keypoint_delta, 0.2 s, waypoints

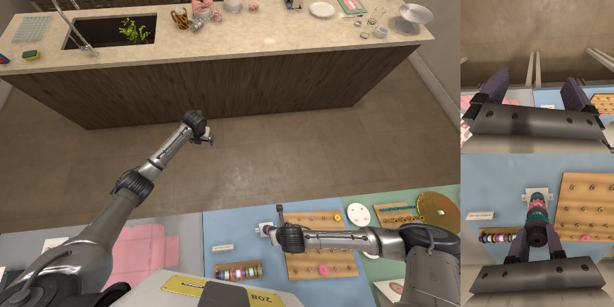R 203 768 -70, 0 100 0, 97 0 25, 32. L -142 729 353, 0 100 0, 99 0 -15, 94. Base. Camera 1001, 0 93 36, 100 0 0

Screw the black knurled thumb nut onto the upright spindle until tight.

R500500500504500525496500476 L500500500 B500500500
